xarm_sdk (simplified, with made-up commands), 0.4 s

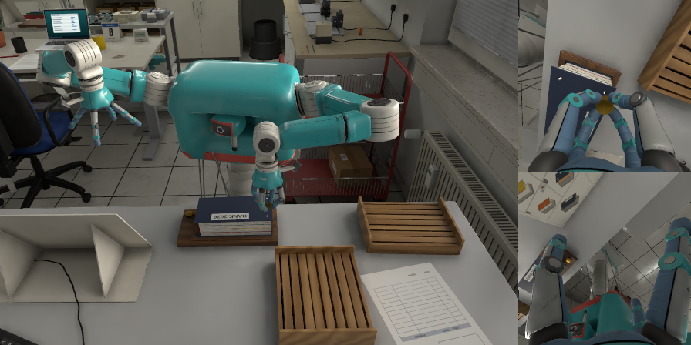R 357 -301 1063, -1 2 -100, -98 -19 1, 126, tips 0 -72 124, 96 0 109, 0 72 124, -96 0 109. L 397 172 880, 1 0 -100, 23 97 1, 19, tips 0 16 123, 15 0 123, 0 -16 123, -17 0 123. Base. Camera 1230 325 1583, -80 -17 -57, -19 98 -2
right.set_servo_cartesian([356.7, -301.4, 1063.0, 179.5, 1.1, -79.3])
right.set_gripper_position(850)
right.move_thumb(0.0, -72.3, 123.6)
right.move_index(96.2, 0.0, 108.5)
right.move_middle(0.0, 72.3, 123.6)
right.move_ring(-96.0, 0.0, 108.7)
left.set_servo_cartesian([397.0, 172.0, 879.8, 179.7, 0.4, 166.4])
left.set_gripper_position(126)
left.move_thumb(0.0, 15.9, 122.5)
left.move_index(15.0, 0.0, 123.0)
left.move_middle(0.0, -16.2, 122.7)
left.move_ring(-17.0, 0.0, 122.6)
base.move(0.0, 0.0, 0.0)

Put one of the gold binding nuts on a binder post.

right.set_servo_cartesian([356.8, -301.6, 1062.8, 179.5, 1.1, -79.3])
right.move_thumb(0.0, -71.6, 123.7)
right.move_ring(-95.3, 0.0, 109.0)
left.set_servo_cartesian([396.0, 171.7, 876.6, 179.7, 0.3, 168.1])
left.set_gripper_position(29)
left.move_thumb(0.0, 4.2, 116.3)
left.move_index(-3.3, 0.0, 113.4)
left.move_middle(0.0, 2.4, 112.6)
left.move_ring(1.7, 0.0, 112.5)
base.move(0.0, 0.1, 0.0)
